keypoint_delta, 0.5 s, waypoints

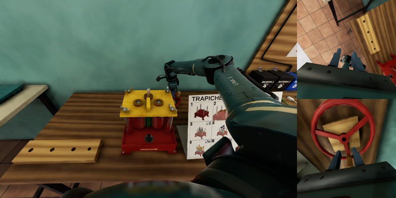R 169 468 618, 18 98 1, -5 0 100, 34. L -451 189 -6, -20 96 17, 62 -1 78, 34. Base. Head -32 40. Camera 545, 0 64 77, 100 0 0

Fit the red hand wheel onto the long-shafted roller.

R500531501500500500500499500 L500500500
